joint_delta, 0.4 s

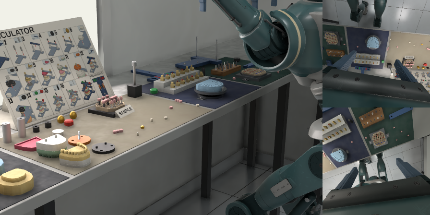R joints 143 39 -103 109 -44 97 -111, 325 -135 291, 0 0 -100, 0 -100 0, 110. L joints 152 42 -109 109 -40 100 -116, 312 165 315, 0 0 -100, 0 100 0, 110. Torso joints 272. Base. Camera -822 1534 553, 67 -67 -31, -70 -71 0

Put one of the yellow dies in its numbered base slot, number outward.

R500500500500500500499500 L482487497501487480503500 B500500500
